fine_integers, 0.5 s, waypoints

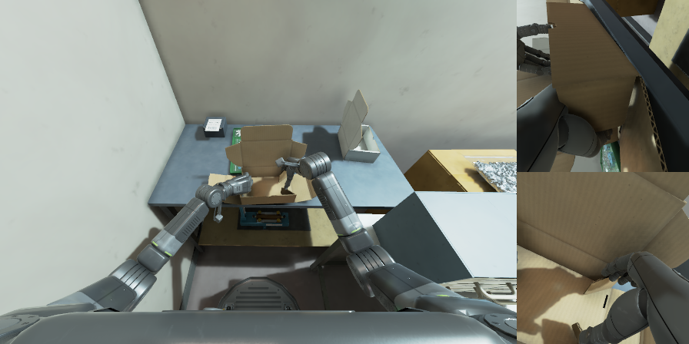R 519 -114 91, 0 21 -98, 100 1 0, 84, tips 16 -1 125, 21 98 126, 4 98 125, -13 100 122, -28 99 105. L 537 71 29, 80 3 -60, -5 100 0, 0, tips 16 -44 121, 21 -57 125, 4 -56 124, -13 -55 123, -27 -56 109. Base. Head 0 50. Camera 67 0 664, 64 0 -77, 0 -100 0
51908,-11394,9054,-20998,-21140,-2238,8376,1568,-54,12524,2091,9826,12575,396,9818,12550,-1280,9970,12191,-2764,9882,10525,53651,7074,2891,-522,22151,205,0,1649,-4448,12124,2056,-5680,12466,388,-5642,12401,-1301,-5536,12252,-2738,-5586,10881,0,0,0,0,8720

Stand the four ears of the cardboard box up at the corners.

51948,-17538,11407,-20832,-22133,-1460,7397,1536,267,12479,2083,9131,12581,406,9098,12549,-1278,9239,12190,-2770,9308,10754,53522,7055,2202,-454,22000,217,27,1993,-6493,11051,1983,-4163,11777,436,-5427,12305,-1219,-5511,12243,-2745,-5581,10880,-2,7,-2,-3,8720
